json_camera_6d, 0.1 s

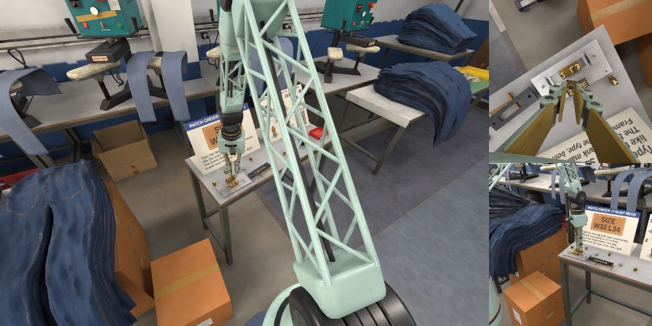R -59 49 1060, 0 73 68, -100 -3 3, 15. Camera 1660, 0 -73 -68
{"arm": {"position": [-0.059, 0.049, 1.060], "rotation": [-0.042, 0.681, -0.731, -0.999, -0.032, 0.027], "gripper": 0.015}}

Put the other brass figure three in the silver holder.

{"arm": {"position": [-0.041, 0.050, 1.058], "rotation": [-0.405, 0.624, -0.668, -0.914, -0.273, 0.300], "gripper": 0.000}}
